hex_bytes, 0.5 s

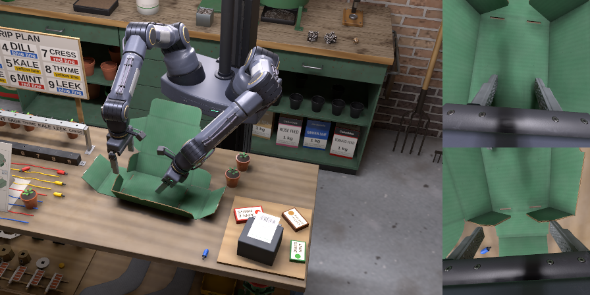R -304 1221 1354, 2 100 5, -31 5 -95, 109. L -165 1301 1315, -51 85 16, 31 0 95, 60. Base. Camera 2160, 2 65 76, 100 -4 0

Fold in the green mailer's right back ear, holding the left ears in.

7F97FA92F8008008000367F68007ED80080080074B800800800
